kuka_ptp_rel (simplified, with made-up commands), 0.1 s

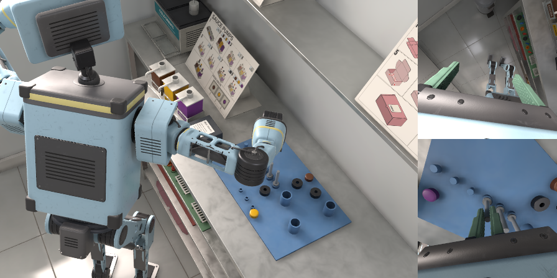R joints 106 111 -98 111 -93 74 0, 258 -605 90, -1 0 -100, -2 -100 0, 11. L joints 138 53 -70 118 122 -115 75, 358 244 408, 0 0 -100, 0 -100 0, 110. Torso joints 416. Base. Camera -948 -633 1578, 64 14 -76, 22 -97 1

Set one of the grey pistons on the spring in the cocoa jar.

R: PTP_REL {A1 0.10, A2 0.64, A3 2.56, A4 0.71, A5 0.83, A6 2.50, A7 -0.02}
R: GRIP(0.1)
L: PTP_REL {A1 -0.01, A2 0.10, A3 0.02, A4 0.05, A5 0.01, A6 0.00, A7 -0.05}
